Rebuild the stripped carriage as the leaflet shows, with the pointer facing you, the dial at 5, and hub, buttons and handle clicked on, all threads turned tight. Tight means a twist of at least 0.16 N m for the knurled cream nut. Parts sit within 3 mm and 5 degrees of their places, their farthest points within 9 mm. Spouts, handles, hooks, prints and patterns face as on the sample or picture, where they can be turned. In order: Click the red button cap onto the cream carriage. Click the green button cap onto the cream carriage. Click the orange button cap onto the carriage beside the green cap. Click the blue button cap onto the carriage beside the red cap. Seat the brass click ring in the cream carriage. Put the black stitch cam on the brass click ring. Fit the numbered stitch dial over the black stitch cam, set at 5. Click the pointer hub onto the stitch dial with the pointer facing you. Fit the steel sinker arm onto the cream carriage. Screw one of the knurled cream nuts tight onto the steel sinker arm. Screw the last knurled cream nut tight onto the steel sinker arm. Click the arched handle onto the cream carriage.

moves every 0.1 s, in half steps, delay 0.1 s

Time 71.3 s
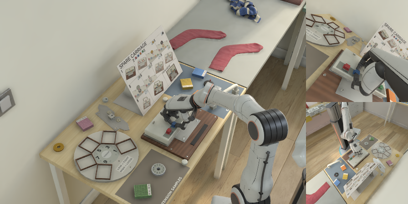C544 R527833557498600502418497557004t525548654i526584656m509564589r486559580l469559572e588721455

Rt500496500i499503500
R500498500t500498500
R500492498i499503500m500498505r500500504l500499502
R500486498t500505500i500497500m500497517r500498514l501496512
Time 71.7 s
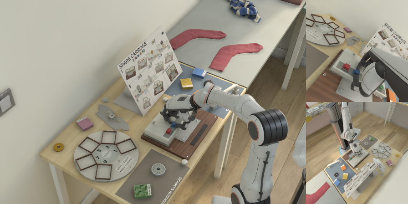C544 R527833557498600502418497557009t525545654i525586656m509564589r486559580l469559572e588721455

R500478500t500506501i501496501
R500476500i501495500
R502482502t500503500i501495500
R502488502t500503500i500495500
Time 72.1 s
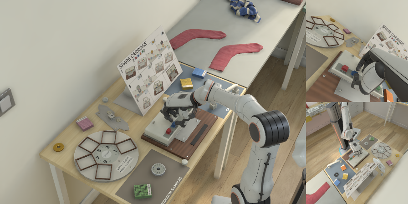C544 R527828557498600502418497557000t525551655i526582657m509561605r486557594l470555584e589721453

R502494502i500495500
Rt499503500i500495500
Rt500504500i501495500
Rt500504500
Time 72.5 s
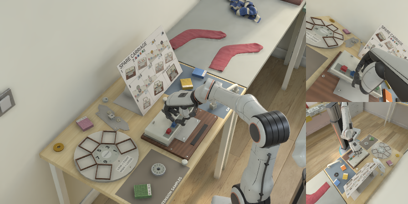C544 R527828558498600502418497557000t524555655i526576657m509561605r486557594l470555584e589721453

Rt500504500
R500500500t500501499i500498499
R500506500t500502498i500496498m500500496r500500497l501501498
R500514500r500500496l501501496
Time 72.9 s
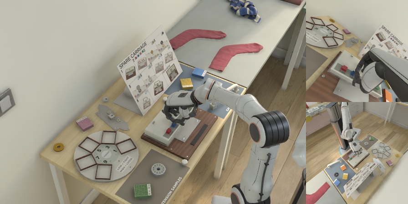C544 R527828558498600502418497557000t524556655i527574657m509561605r486557593l470556584e589721453

R500522498m500500495r500500496
R500524498m500500496r500500496l500500497
R502530498t501505499i501497499r500501497
R502534498t501510497i501492497m500501497r500501497l500501498
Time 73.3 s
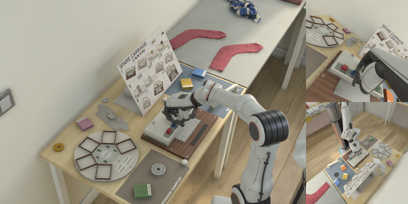C544 R527830558497600502418496557000t524556653i527573654m509562599r486558588l470556579e588721455

Rt502515494i502487494m500500496r500501496l500501497
Rm500500496r500501496l501501497
R499532496m500500496r500501496l501501497
Rm500500496r500501496l500501497
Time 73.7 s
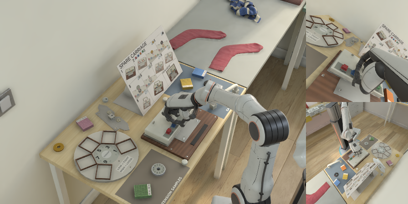C544 R528830558497600502418496557000t525556652i529571653m509562595r486559584l470558576e588721455

R499528496i500490496
R499518496t501508498i499495498m500500501r500500501l501499501
R500504498t500495501i498508502m499500509r500498506l500499502
R500492498t501486504i497519504m499500512r500496508l500499506
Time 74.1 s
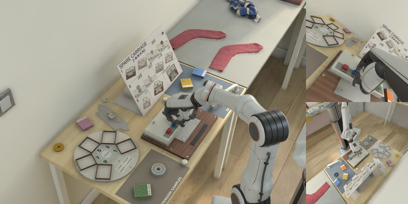C544 R528830558497600502418497557000t524556652i528573653m509562595r486558584l470558575e588722454

R498478498t500486504i497518503r499499510l500499505
R487468496502500500500t500491502i498514502m500499504
R475466494504502501500i499504500m500500503r500501504l500500502
R456466488507502505500t500499499l500500502
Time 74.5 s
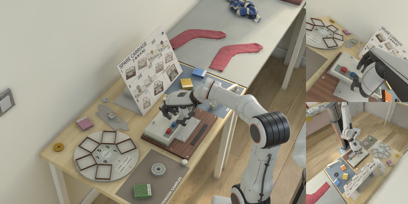C544 R526826557497600502418496557012t524543655i525591657m509561604r486557593l469557580e589721452

R439464483509502507500i500499500m500501501l500500502
R424460479511504508500t500494500i500505500l501500502
R411456474512508512500t499489501i499510500
R405462473510510515500l501499502
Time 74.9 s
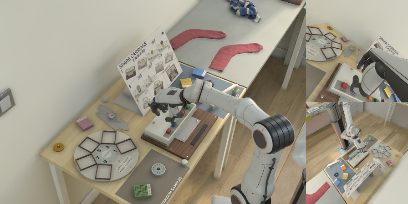C544 R508816554492599511421487559021t524537655i524597657m509562605r486557594l470557583e591721447

R405470473508510515500
R416480478506510513500
R427486482504510512500
R435490483502510512500
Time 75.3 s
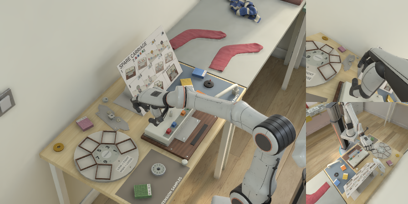C544 R490811550484597516427477564029t523531656i523602657m509562605r486557594l470556584e591721448

R437490483501510510500
R441494484499510506500
R443496486497510505500
R444496488497510505500
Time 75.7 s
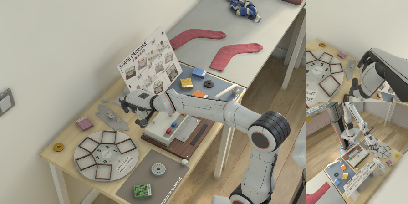C544 R476810547481597517433475570029t523531656i523602657m509562605r486557594l470556584e587721452

R437496487497512505500
R429496486497514505500
R421498483495514505500
R410502481495518507500
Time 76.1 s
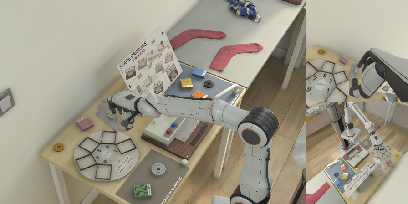C544 R463809544480597516440475576029t523531656i523602657m509562605r486557594l470556584e581722455

R400506478495520507500
R393510475492522503500
R394514477490522499500
R396522479490520497500
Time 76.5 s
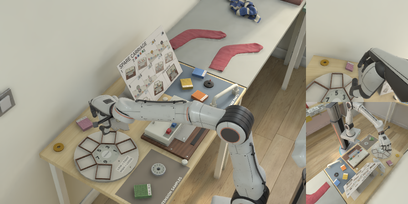C544 R438812539481597512455480587029t523531656i523602657m509562605r486557594l470556584e559728463

R398530480489520494500
R406538481491520491500
R415542482493518491500
R425540485493516493500
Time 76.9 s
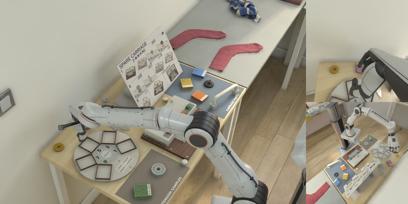C544 R417820535490599507468490594029t523531656i523602657m509562605r486557594l470556584e536742467

R431540486493514493500
R442536488495510493500
R452530491497508492500
R458526492497508494500
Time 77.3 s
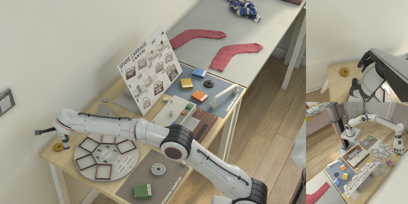C544 R405828532497600503476496597029t523531656i523602657m509562605r486557594l470556584e522757469

R469518492497506496500
R481512497
R492504499
hold
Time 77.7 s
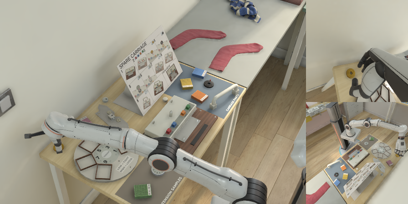C544 R399832531500600502479498598029t523531656i523602657m509562605r486557594l470556584e511775470

hold
hold
hold
hold
R504496499
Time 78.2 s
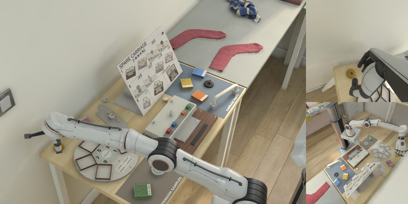C544 R399832531499600502479498598029t523531656i523602657m509562605r486557594l470556584e511775470

hold
hold
hold
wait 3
R497504510
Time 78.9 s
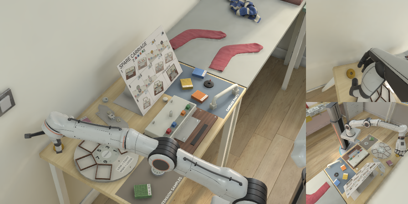C544 R399832531499600502479498598029t523531656i523602657m509562605r486557594l470556584e511775470

R491512520
R492532517498502498500
R497542508
R500544502
